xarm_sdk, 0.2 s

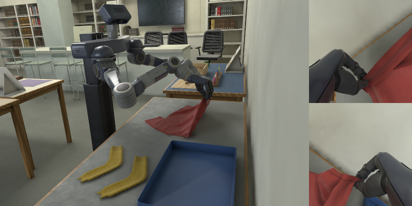R 613 -138 221, 30 3 -95, 95 8 31, 0, tips 15 39 124, 21 50 125, 7 50 126, -12 47 122, -28 49 109. L 567 225 119, 15 0 -99, -99 -1 -15, 2, tips 16 -35 125, 22 -51 126, 8 -52 127, -13 -47 121, -27 -49 109. Base. Camera 766 -1325 599, -33 89 -32, 94 33 -5
right.set_servo_cartesian([612.6, -138.2, 220.8, 162.2, 0.0, 95.1])
right.set_gripper_position(0)
right.move_thumb(15.2, 39.4, 123.5)
right.move_index(20.7, 49.8, 125.1)
right.move_middle(7.3, 50.2, 125.9)
right.move_ring(-12.3, 47.3, 121.9)
right.move_little(-27.9, 49.0, 108.7)
left.set_servo_cartesian([566.8, 224.7, 119.2, -171.2, -0.2, -89.6])
left.set_gripper_position(15)
left.move_thumb(16.5, -34.7, 125.1)
left.move_index(21.9, -51.1, 125.9)
left.move_middle(7.8, -51.7, 126.6)
left.move_ring(-12.7, -47.0, 121.2)
left.move_little(-27.1, -49.0, 108.7)
base.move(0.0, 0.0, 0.0)

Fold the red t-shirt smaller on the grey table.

right.set_servo_cartesian([631.8, -136.6, 211.0, 162.3, 0.0, 96.1])
right.move_thumb(19.0, 70.5, 107.5)
right.move_index(19.3, 32.2, 116.3)
right.move_middle(4.8, 40.5, 120.5)
right.move_ring(-12.3, 47.2, 121.9)
right.move_little(-27.7, 49.4, 109.2)
left.set_servo_cartesian([581.8, 224.9, 107.4, -171.8, 0.2, -89.6])
left.set_gripper_position(0)
left.move_thumb(19.2, -71.5, 107.6)
left.move_index(18.8, -30.6, 115.9)
left.move_middle(5.2, -39.2, 119.9)
left.move_ring(-12.6, -46.8, 121.1)
left.move_little(-27.5, -49.5, 109.2)
base.move(0.1, -0.1, 0.0)
